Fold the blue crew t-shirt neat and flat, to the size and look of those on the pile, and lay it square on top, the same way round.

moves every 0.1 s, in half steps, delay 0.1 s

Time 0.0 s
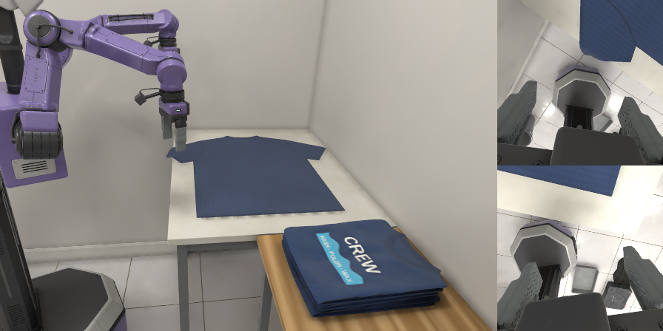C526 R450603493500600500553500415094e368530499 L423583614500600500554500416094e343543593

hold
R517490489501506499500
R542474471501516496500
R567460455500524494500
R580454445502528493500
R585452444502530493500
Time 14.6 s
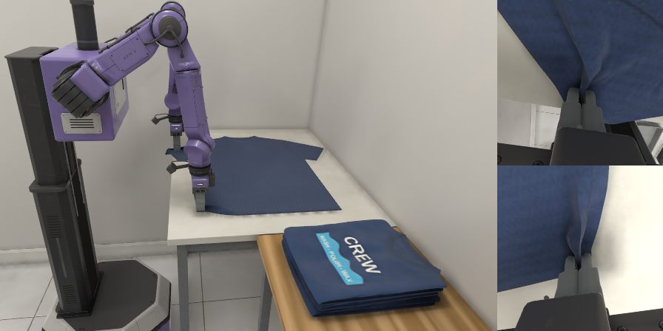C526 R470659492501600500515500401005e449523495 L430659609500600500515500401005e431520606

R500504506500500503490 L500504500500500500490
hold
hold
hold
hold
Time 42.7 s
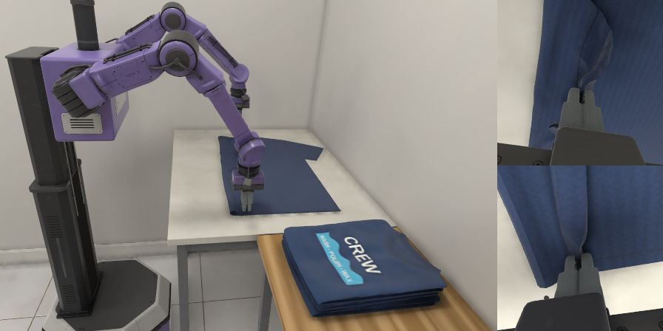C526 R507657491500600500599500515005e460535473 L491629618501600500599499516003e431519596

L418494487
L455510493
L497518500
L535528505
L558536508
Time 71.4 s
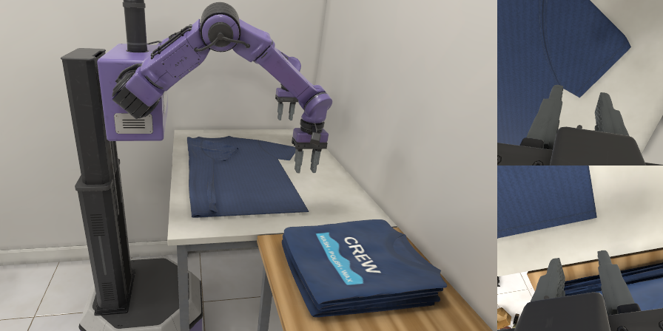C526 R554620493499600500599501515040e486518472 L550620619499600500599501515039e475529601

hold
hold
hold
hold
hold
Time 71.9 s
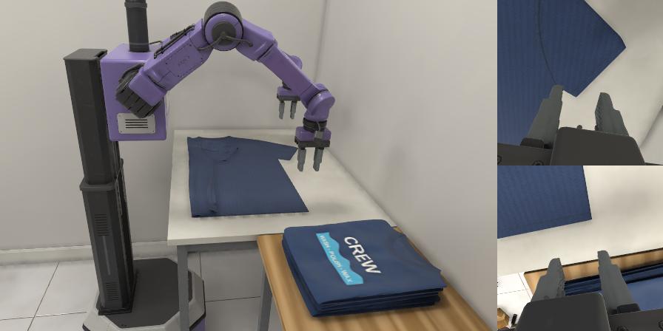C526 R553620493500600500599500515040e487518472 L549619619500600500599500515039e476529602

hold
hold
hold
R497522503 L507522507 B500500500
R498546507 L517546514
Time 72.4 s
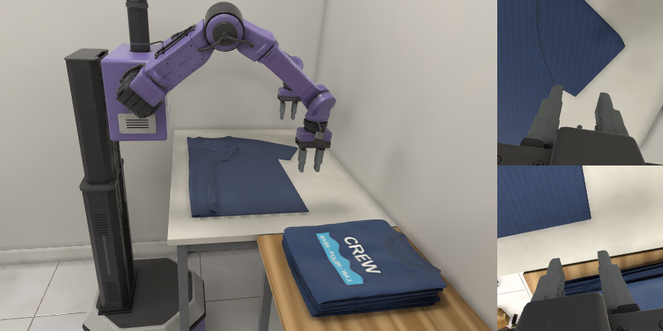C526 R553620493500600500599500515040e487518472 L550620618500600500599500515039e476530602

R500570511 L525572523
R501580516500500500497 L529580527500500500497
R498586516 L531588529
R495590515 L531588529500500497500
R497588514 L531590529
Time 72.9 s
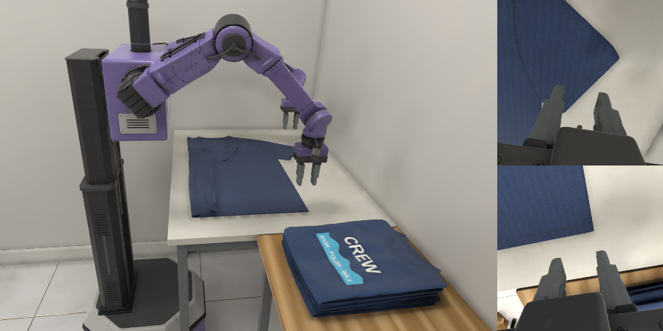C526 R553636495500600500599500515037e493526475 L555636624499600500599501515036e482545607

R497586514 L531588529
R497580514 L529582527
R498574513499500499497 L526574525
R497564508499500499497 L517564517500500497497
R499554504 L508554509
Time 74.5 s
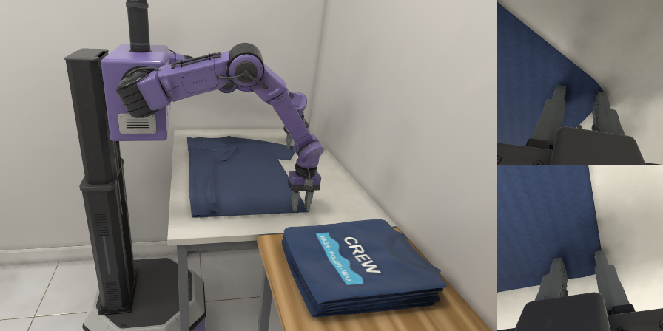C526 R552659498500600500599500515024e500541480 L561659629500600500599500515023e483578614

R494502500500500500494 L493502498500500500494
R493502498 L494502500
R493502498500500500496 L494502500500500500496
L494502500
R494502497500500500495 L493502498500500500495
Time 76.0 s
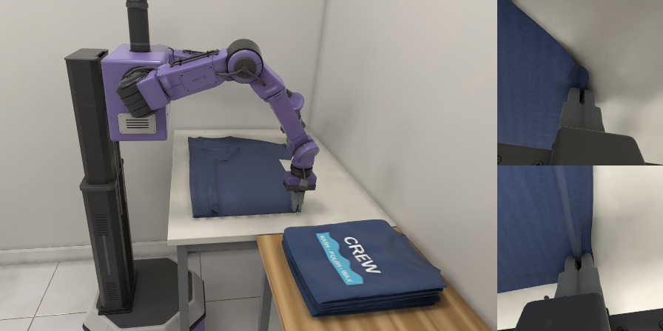C526 R549659498501600500599499515005e500538480 L558659629501600500599499515003e484566612

R499496499 L494490500
R496490499 L490474498
R492482497 L480452497
R486476497 L469436494
R483472497 L453424492
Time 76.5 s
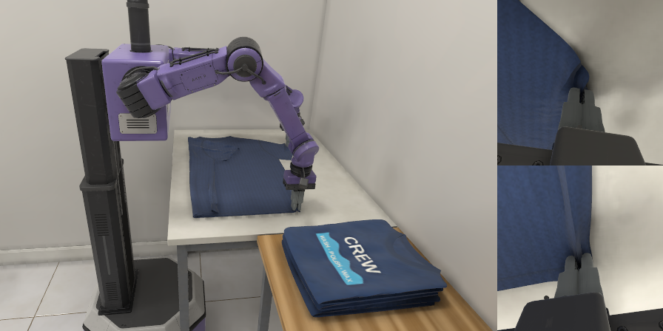C526 R548657497501600500599500515005e499536480 L555653629501600500599499515003e484556610

R479472495 L442418489
R477470497 L432416487
R473470495 L427416487
R472470497 L421418484
R470470495 L418420484500500503500
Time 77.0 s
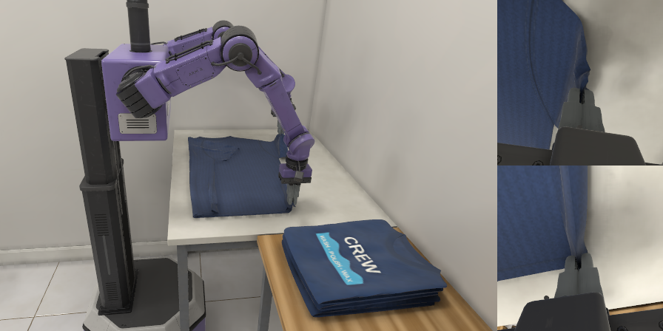C526 R543651497501600500599499515005e495529479 L542636626501600500599499515003e477531605

R470472495 L415422484
R469474494 L417424486
R470476495 L417430486
R470478495 L417434486
R470480495 L418442484
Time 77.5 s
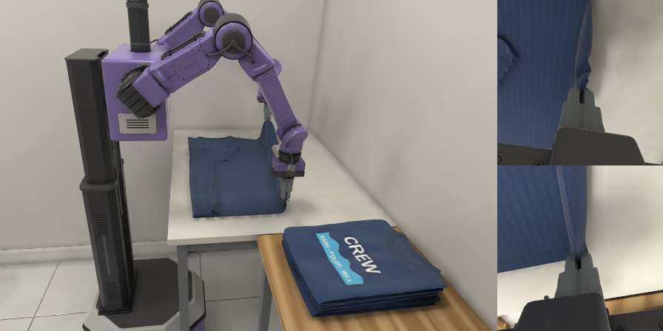C526 R537646496501600500599499515005e491522478 L525621623501600500599499515003e463513600

R470482495 L422450486
R473484495 L425460486
R475490494 L428472486
R476494495 L430492487499500504500
R476500495 L430516487498500507500
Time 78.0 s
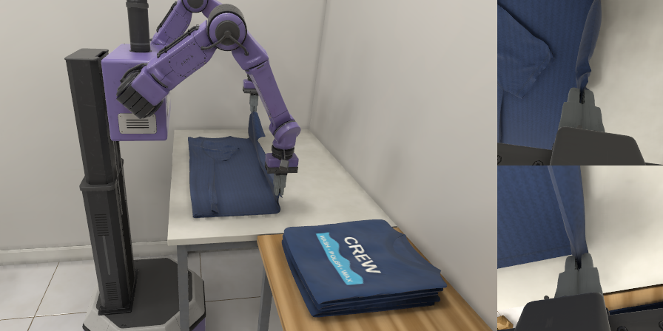C526 R531643495501600500599499515005e488518477 L509613620500600500599500515003e450503597

R476508495 L430540487498500510500
R475516497 L428560486500500511500
R473524495 L427570487500500511500
R475524497 L430570487498500510500
R482518495 L448550492498500507500
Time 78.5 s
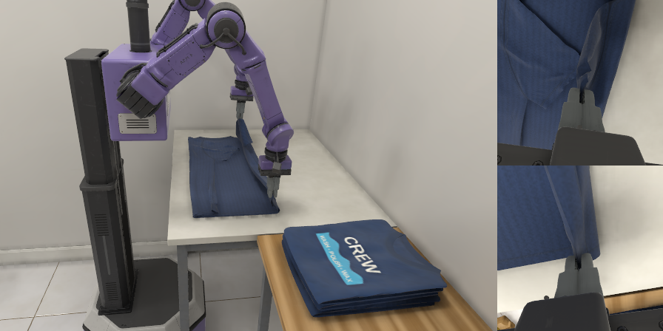C526 R526646494500600500599500515005e487518478 L494625617493600499599507515003e451503597

R490508498
L490508498
hold
hold
hold
hold
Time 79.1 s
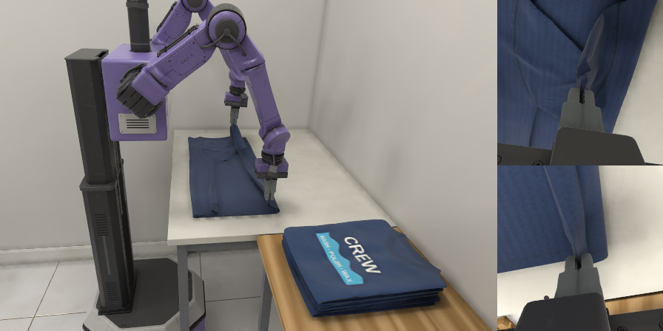C526 R525647493500600500599500515005e488518478 L491628617492600499599508515003e452504597

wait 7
R484508498 L473524495499500504500
R469518494 L444548490498500507500
R456524492 L421568487498500510500
R453526492 L417570486500500508500
R453524492 L418568484500500508500
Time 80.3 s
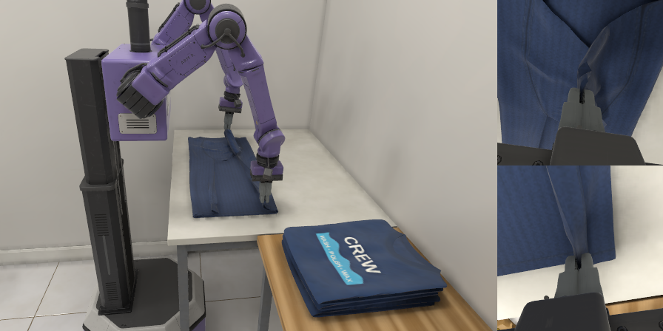C526 R519650492501600500599499515005e488518480 L481637615488599498598513515003e456506599

R456524492 L421566484500500508500
R463520494 L431560489498500507500
R473518495 L441552490498500507500
R480516497 L451546492498500507500
R484514498 L459540492498500507500
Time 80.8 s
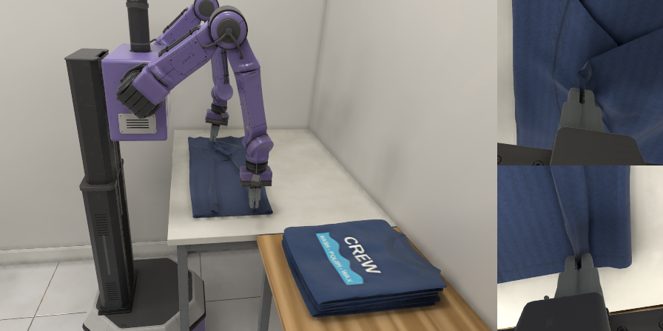C526 R512654491501600500599499515005e489519482 L467649613482598497597518515003e464513604

R489512497 L466532494
R492510497 L473526495
L483516497500500503500
hold
hold
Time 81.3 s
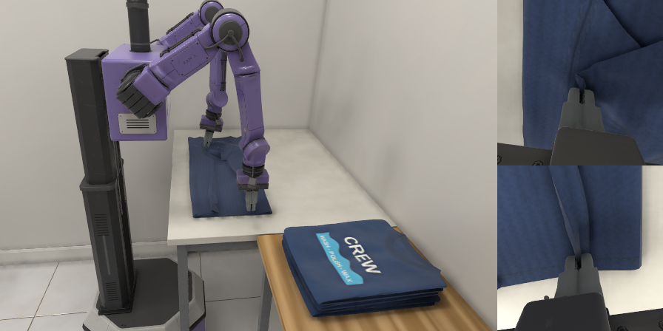C526 R510656491501600500599499515005e489520483 L462655612480598497597521515003e467517606

hold
hold
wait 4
R497498500500500500510 L497500500500500500506
R493498498500500500511 L493500498500500503513
R489498500 L490502498499500504500
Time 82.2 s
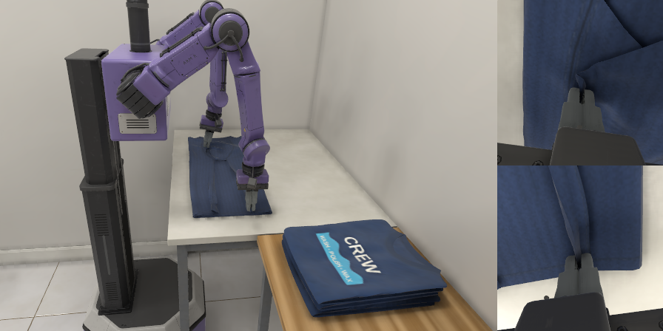C526 R510656491501600500599500515015e489520483 L461655612479598497597521515016e467517606

R486500497500500500510 L487502498498500507510
R484502498 L484502498498500507500
R483504497500500500508 L482502498500500508508
R482502498 L480502497498500510500
R479502495 L480502497498500510500
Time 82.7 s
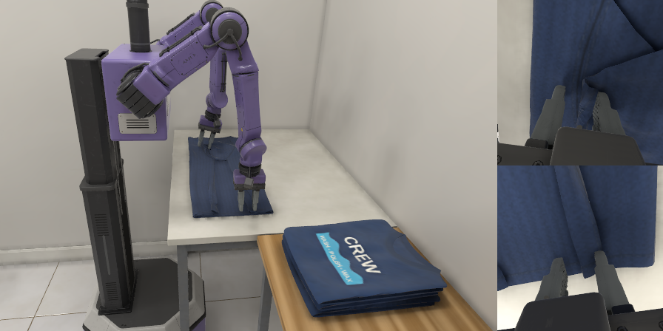C526 R507656490501600500599499515034e489520484 L458655611475597496596526515034e468518605

R475500497 L475500497498500513500
R470500495 L470500495498500516500
R465498495 L465498495497500517500
R463494494500500500503 L463494494497500520500
R463488494 L463488494495500518500
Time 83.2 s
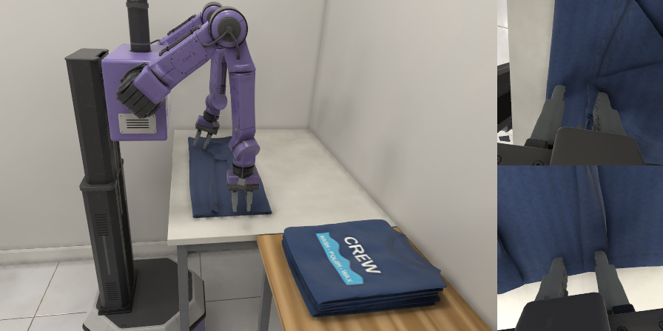C526 R502656490501600500599499515034e488518486 L453655610465594495593535514034e470520603

R468480495 L468480495497500517500
R475464497 L473466495498500513500
R482448498 L482448498500500508500
R492426500 L492426500
R500416500 L500416500500500500500
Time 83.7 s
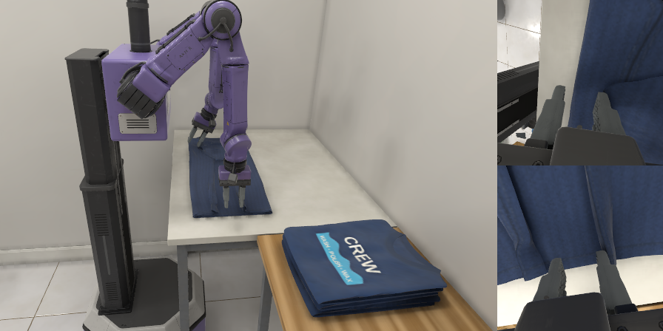C526 R496650489501600500599499515037e481511484 L447648610456590493589544514034e465515599

R504434501 L503434500
R503462500 L503462500
L503488500500500500500
hold
hold
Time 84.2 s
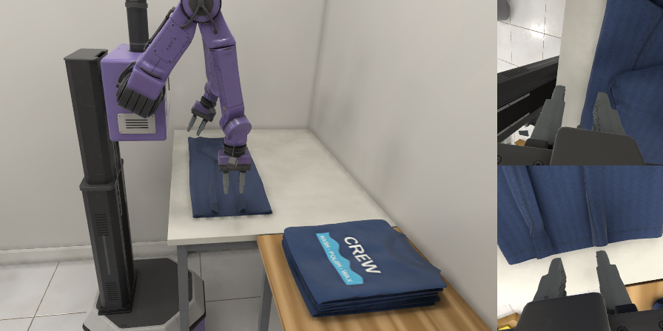C526 R496640489501600500599499515037e473504479 L448638610457590493589544514034e457508596

hold
R498492518500510500500 L517490495497512497500
R501484538500522500500 L538482488496522496500
R502476557500532500500 L557476484494532494500
R502474562500534500500 L563476481493534496500e480486494
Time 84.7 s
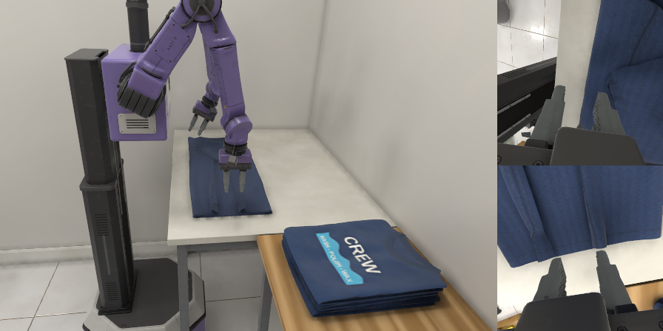C526 R496638492501600500600499508037e471503483 L451637608458590495590543507034e455506594

R502474565501536501500 L564476480492536494500e483488502
R502474565501536501500 L565476479492536494500
R503474567501538501500 L567476480490536493500
R503476567500540500500 L570476480492538494503
R503476569500540500500 L573478477490540493500
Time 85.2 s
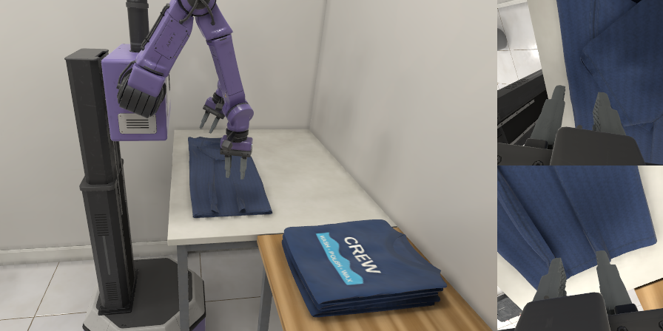C526 R497633506500600500598500482037e466501491 L465632604461592501590539481034e453505594

R501478574500542500500 L574478476492540491500e501498510
R501478576501542499500 L575480475492542491500e505500523
R501480576503544500500 L578480475492542491500
R501480579501546501500 L583484476490544493500
R503482581501546501500e485506536 L585484473490546493500
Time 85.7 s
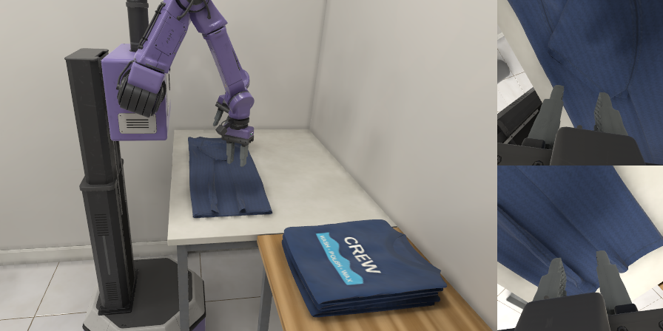C526 R497628521501600500588499453037e460501501 L480627599467594506582532453037e454505596

R503484584500548500500e491508531 L585486473490546493500
R503486581500546500500e502508517 L583486473490546493500
R502490557500534500500e518506496 L558490480493532493500
Re535504467 L531496489
R500498508e548504446
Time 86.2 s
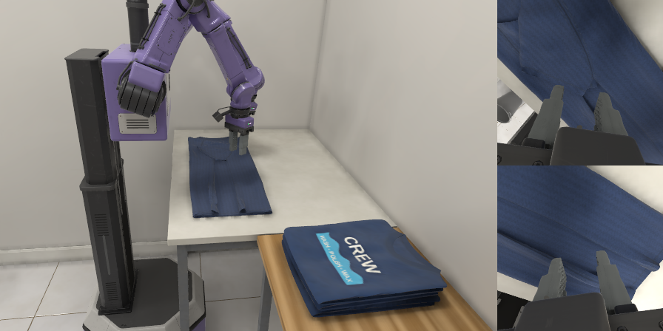C526 R498625536500600499570499429037e461502504 L496624595474596509565525429037e457507597

Re552508436
R500500500e554512435
Re555518433
Re556524432
R501498510500504500500e555528439 L509498497499504499500
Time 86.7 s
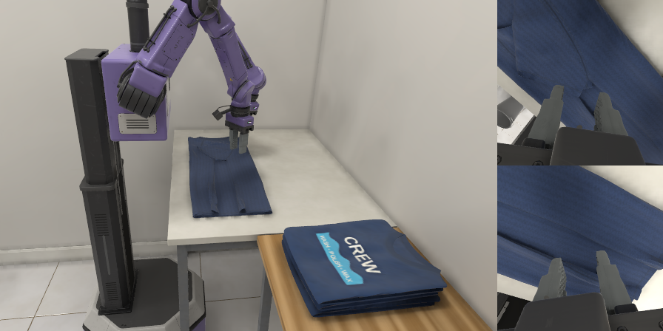C526 R498625537500600499569500428037e472505491 L497625594474596509565524428037e457507597

R502496531501518499500e539526477 L534496489496518499500
R503492558501534499500e518518522 L561494480493534496500
R503492578500546500500 L580494473490544493500
R503492586500548500500 L587494472489548491500
R501494588500548500500 L587494472490548490500
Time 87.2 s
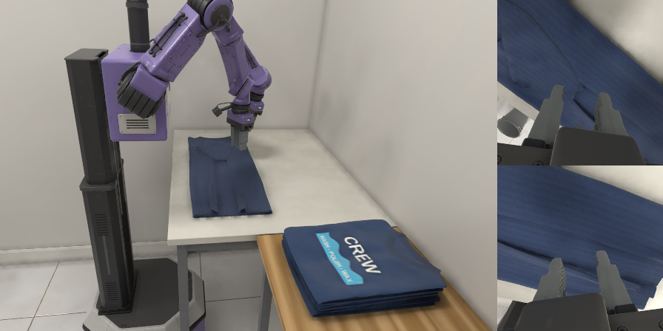C526 R498624546500600500554500416037e476509494 L506624591479597509551519416037e461511599

R500496578500544500500e495514558 L577496473492542491500
R499498551e521524519 L553498480494528494500
Re547534474
Re565542443
Re571554435 L501500499
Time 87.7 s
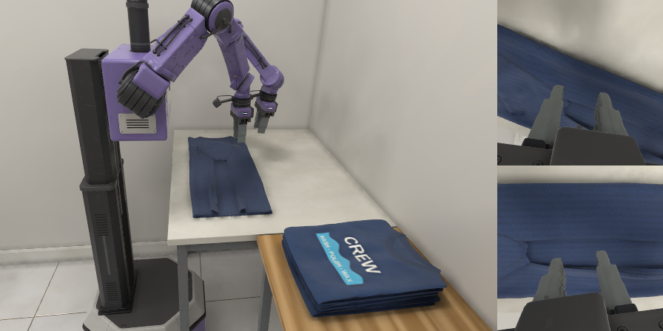C526 R498623558500600499534499406037e481514497 L518623587485598509532513406037e465515600

Re571564435
Re569574436
Re563582439
R502500517501510499500e547570468 L516500496499510499500
R503500541501524499500e524544513 L541500485496524496500
